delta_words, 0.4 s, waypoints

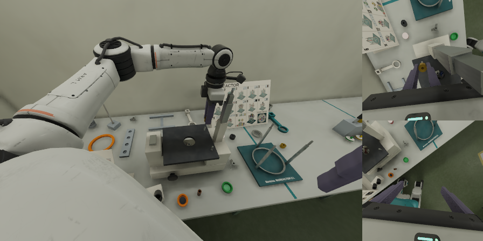R 287 200 36, 0 100 0, 81 0 -59, 128. L 120 364 413, 0 100 0, 0 0 -100, 27. Base. Head 36 42. Camera 1360, 0 67 74, 100 0 0

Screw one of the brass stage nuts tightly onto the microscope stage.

R near 1 tipaway 0 L right 4 down 14 away 2 tipaway 0 close 6 B500500500
